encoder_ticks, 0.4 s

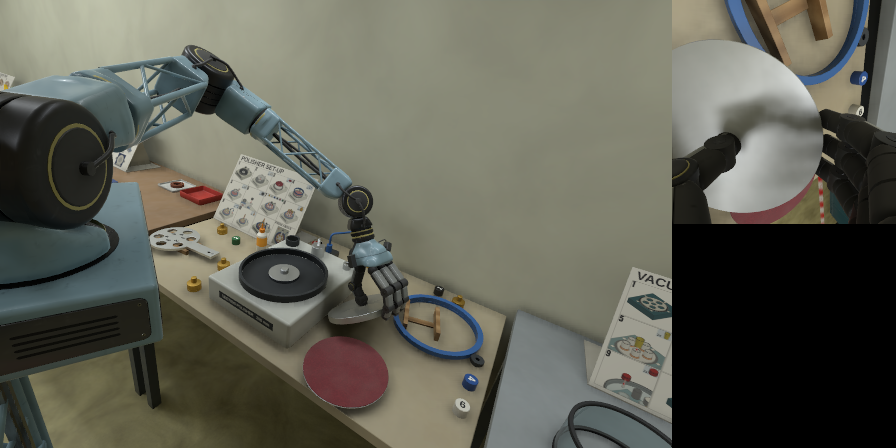R joints -62 79 -60 108 59 37 56, 678 46 100, 10 -49 -86, 18 -84 50, 81, tips 0 -56 176, 30 44 178, 0 48 178, -30 44 178. Torso joints 646. Base. Camera 162 -456 630, 52 75 -41, 85 -51 13
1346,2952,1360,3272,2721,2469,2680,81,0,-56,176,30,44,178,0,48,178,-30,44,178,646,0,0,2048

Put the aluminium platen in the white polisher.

1222,3064,1255,3248,2618,2553,2848,66,0,-30,173,30,33,176,0,36,176,-30,33,176,644,0,0,2048
